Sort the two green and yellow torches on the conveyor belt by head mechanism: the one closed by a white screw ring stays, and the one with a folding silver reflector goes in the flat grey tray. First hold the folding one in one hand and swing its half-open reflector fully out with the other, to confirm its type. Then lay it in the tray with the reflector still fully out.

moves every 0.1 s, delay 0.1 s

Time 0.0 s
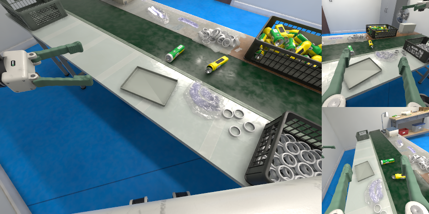C559 R591539327431523569571502571124e657573222 L443567326589519542541508409124e351589233

hold
Re499503503
Re497507508
Re496509511
Re496509512
Re495509513
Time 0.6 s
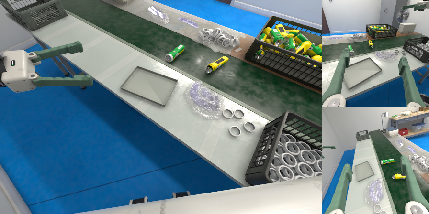C559 R591539327431522569571502571124e656576226 L443567326589519542541508409124e351589233

Re495508513
Re495508513
Re495508513
R500501501499500501500e495507512
R500501502498499502500e496506510
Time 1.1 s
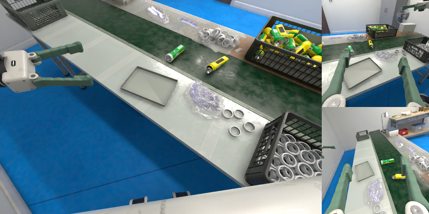C559 R591539328431522569571503570124e653581233 L443567326589519542541508409124e351589233

R500502504497499505500e497505507
R500504507495498507500e498504504
R500506511492497510500
R501508513490497513500
R501510515488497514500
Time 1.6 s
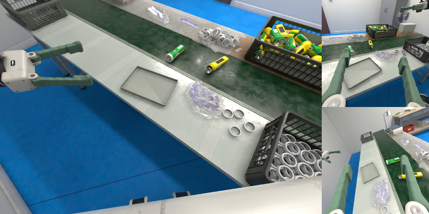C559 R591541332425519563566522572124e652582236 L443567326589519542541508409124e351589233

R501510516487496513500
R500510517487496512500
R500512518486497512500
R500513519485497511500
R500514521484497509500
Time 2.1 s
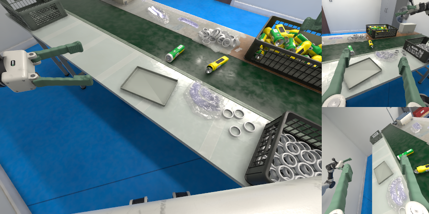C559 R592548343416515552550557565124e653579241 L443567326589519542541508409124e351589233

R500516522483497508500
R499517523483497506500
R499518524483498504500e505478521
R499518524483499502500e504476523
R499518523485500500500
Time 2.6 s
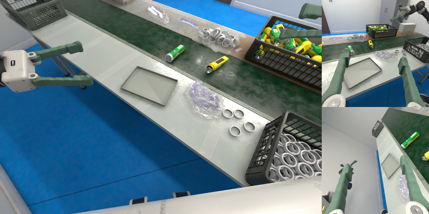C559 R591557354412521542542577548124e656567251 L443567326589519542542508409124e351589233

R499518520487501497500
R498517519488501496500
R498517518488502496500e498481521
R498518519489503495500
R498519519489503493500
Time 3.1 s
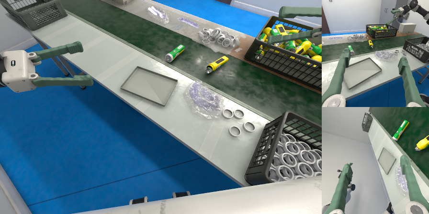C559 R591566364414535538547584529124e656557263 L443567326589519542541508409124e351589233

R497520519489504491500
R496522521489506489500e489490528
R496525523488507488500e488486527
R496525522489508487500e489483525
R496524521490509486500e489483523
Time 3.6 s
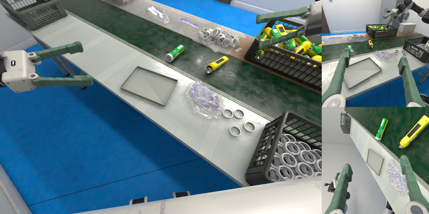C559 R589578376427558536564577506124e649551278 L443567326589519542541508409124e351589233

R496524519491510485500e489484520
R496523518492511485500e489484519
R496523518493512486500e488485519
R495523517493512486500e485485521
R496522516494512486500e484484521
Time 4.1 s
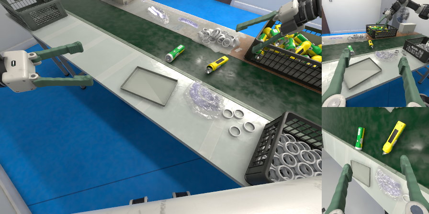C559 R586591385452579537580557481124e642542289 L443567326589519542541508409124e351589233

R496522515495512486500e482484522
R495522514495513486500e479486522
R495522513496514486500e475488525
R495522513496514486500e473488523
R495521512496513487500e468485526
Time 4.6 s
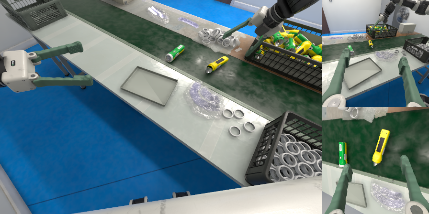C559 R584603393482591537583534457124e631535301 L443567326589519542541508409124e351589233

R495521512497514487500e466484524
R495521512497514487500e460485525
R494522511498514487500e454486526
R495522510498515487500e450490524
R495521510498515488500e446498522
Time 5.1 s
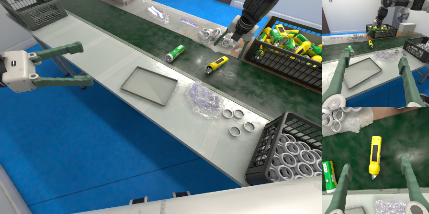C559 R582614399513594532574512434124e608528315 L443568326589519542541508409124e351589233

R495520509499513489500
R495517507500511490500
R496513505500509492500
R497508503500506495500
R498505502500504497500
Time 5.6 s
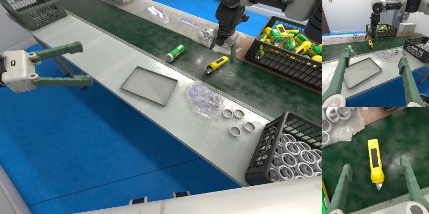C559 R579622403533591526562501421124e586532321 L443567326589519542541508409124e351589233

hold
R500501500
hold
hold
R500504501500499500483
R501508501500499500466
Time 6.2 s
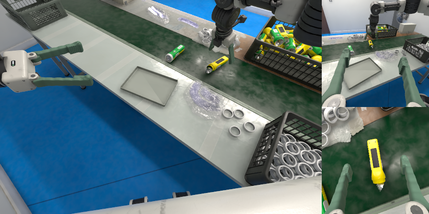C559 R579623403534590526560500420124e583533322 L443567326589519542541508409124e351589233

R502516502
R503522503500499500460
R505528504500499500460
R507529506500499500463
R507526506
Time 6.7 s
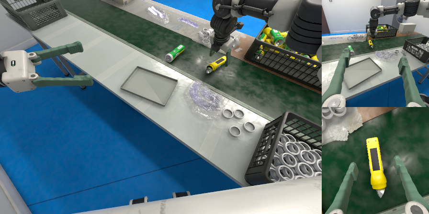C559 R581634405534590526561500421080e580541322 L443567326589519542541508409124e351589233

R506520505
R505513504
R503509503
R501504502
hold
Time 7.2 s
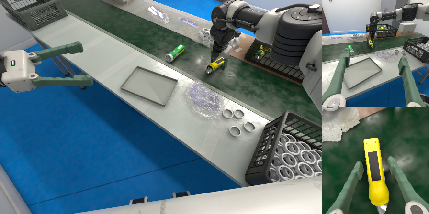C559 R584642407534590526562500421064e577546322 L443567326589519542541508409124e351589233

R500500500
R500500500500500500460
R500500500500500500460
R500500500500500500460
R501500500500500500464
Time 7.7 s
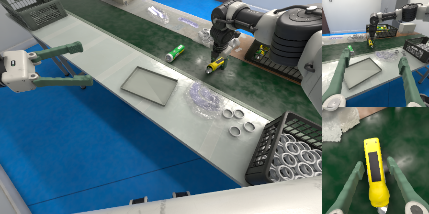C559 R584642407534590526562500422048e577546322 L443567326589519542541508409124e351589233

R500500500
hold
hold
hold
R500496500 L502502502500499500460
R499491500 L506506506500498500460
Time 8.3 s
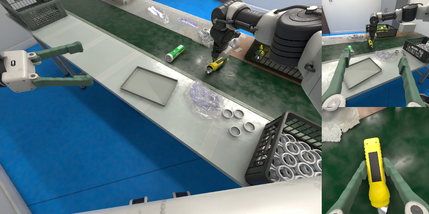C559 R584642407534590526562500422036e577546322 L443567326589519542542508409124e351590233

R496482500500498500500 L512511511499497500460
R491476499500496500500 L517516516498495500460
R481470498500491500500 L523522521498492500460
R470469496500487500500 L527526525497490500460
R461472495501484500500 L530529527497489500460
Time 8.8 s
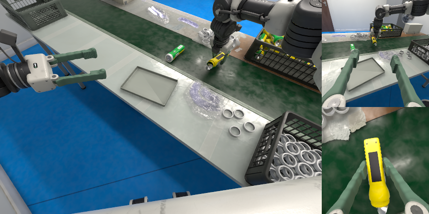C559 R578630406531590530569500428036e584536322 L452576334584520550550506413068e360597238

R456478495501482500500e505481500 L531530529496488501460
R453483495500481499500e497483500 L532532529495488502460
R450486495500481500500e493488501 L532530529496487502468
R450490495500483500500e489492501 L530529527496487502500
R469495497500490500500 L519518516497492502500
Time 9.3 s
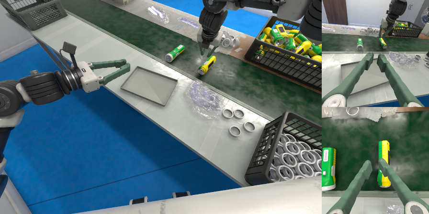C559 R553620404520589540589500455018e583529322 L469592349572526565567501425000e379610245

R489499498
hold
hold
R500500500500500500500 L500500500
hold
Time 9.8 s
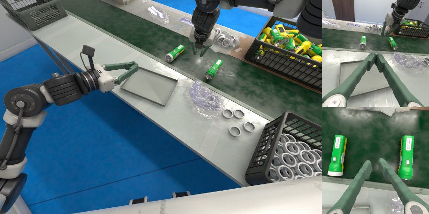C559 R548619403518589541591500460018e581528322 L472595352568528567570501429000e381610246

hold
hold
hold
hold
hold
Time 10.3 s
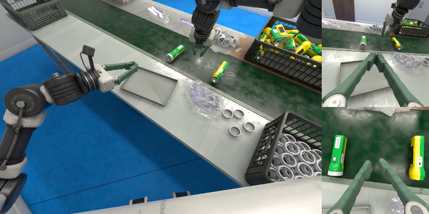C559 R548619403518589541592500460018e581528322 L472595352568528567570501429000e381610246

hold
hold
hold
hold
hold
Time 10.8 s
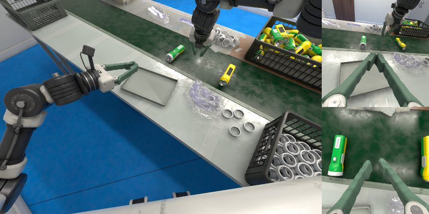C559 R548619403518589541592500460018e581528322 L472595352568528567570501429000e381610246

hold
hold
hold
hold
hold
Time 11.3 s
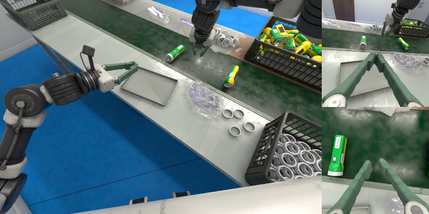C559 R548619403518589541592500460018e581528322 L472595352568528567570501429000e381610246

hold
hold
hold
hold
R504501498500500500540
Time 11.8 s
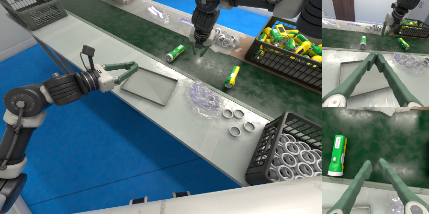C559 R548619403518589541592500460018e581528322 L472595352568528567570501429000e381610246

R509502494500500500540
R518503489500500501540
R526503484499499501540
R537502479499500501540
R543500475499501501540
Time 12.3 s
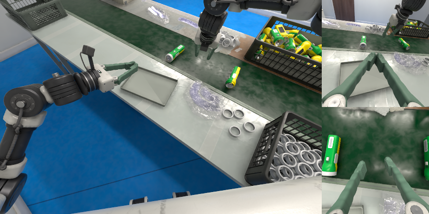C559 R556621398517590541592500460063e596528319 L472595352568528567570501429000e381610246

R547500472498502502540
R548499472498503501540
R548500473498505501500e540497480
R545501475497506501500e535495480
R539504478497507500500
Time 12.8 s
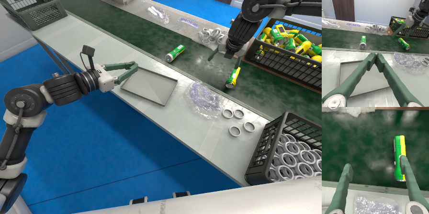C559 R581620383518591538589501455124e621527308 L472595352568528567570501429000e381610246

R532505482498507500500
R522505488499505500500
R513503493499503500500e505497496
R506502497e501495499
hold
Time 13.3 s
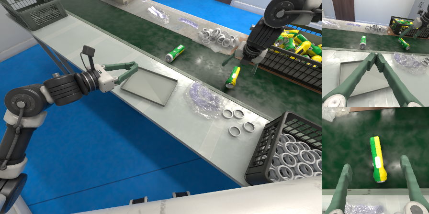C559 R594623376521592534585501447124e627526303 L472595352568528567570501429000e381610246

hold
hold
R498504499500500499495
R496509497500500499481
R493517493
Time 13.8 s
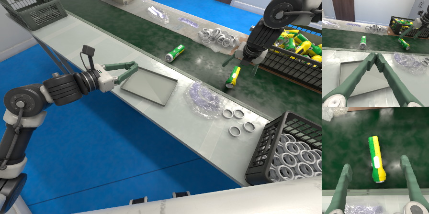C559 R593624375521592534585500447117e626527304 L472595352568528567570501429000e381610246

R490523491500500500474
R488529490500499500500
R489531492
R492530494500499500508
R495525498500500500513
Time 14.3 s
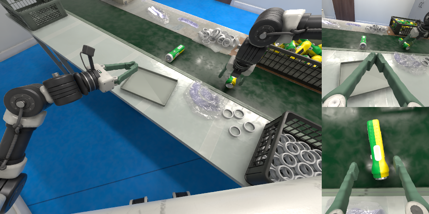C559 R588639371521592534585499448091e624535306 L472595352568528567570501429000e382610246

R494513503
R490502506500500500516
R489494506
R490492505500500500504e492493505
R491491506
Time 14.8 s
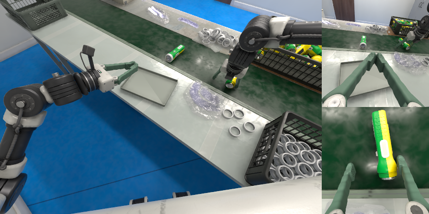C559 R584640373522592534585499448112e619536309 L472595352568528567570501429000e382610246

R491492506
R491494505
R492495505500500500505
R494495504
R494496503500500500503
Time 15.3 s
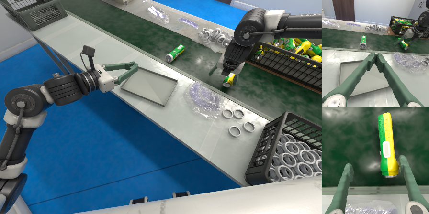C559 R580637376522592534585499447117e615534311 L472595352568528567570501429000e382611246

R495495503
R498492502500500500504
R505484501
R511477501
R516475503
